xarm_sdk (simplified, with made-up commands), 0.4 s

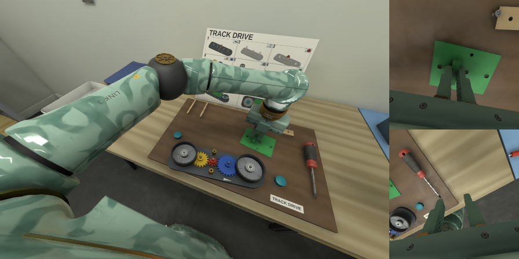R 411 -349 191, 0 0 -100, -34 -94 0, 35. L 523 -82 31, 0 0 -100, -20 -98 0, 10. Base. Camera 177 27 424, 59 23 -78, 36 -93 0
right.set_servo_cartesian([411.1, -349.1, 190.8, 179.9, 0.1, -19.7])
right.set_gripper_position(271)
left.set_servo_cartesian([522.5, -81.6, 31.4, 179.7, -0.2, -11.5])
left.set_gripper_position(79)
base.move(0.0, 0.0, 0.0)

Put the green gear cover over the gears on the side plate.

right.set_servo_cartesian([411.1, -348.9, 190.9, 179.9, 0.1, -19.7])
left.set_servo_cartesian([522.5, -82.0, 58.2, 179.9, -0.4, -20.1])
left.set_gripper_position(2)
base.move(-0.1, -0.1, 0.0)
